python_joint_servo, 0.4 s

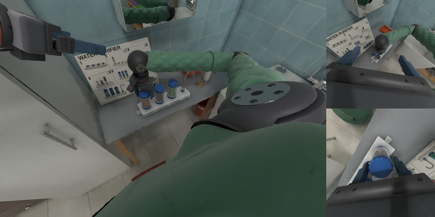R joints 45 58 -55 137 70 -102 121, 515 -236 139, 0 0 -100, 78 63 0, 67. L joints 116 42 -89 144 76 -44 -128, 463 -75 504, 30 -75 -59, -93 -38 0, 110. Torso joints 717. Camera 116 -46 664, 43 -34 -83, -62 -79 0
right.servo_j([0.779, 1.008, -0.968, 2.389, 1.223, -1.779, 2.110])
right.gripper.move(0.067)
left.servo_j([2.017, 0.737, -1.545, 2.516, 1.331, -0.770, -2.237])
left.gripper.move(0.110)
torso.move(0.717)

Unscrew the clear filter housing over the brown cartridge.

right.servo_j([0.779, 1.009, -0.968, 2.390, 1.220, -1.778, 2.109])
right.gripper.move(0.021)
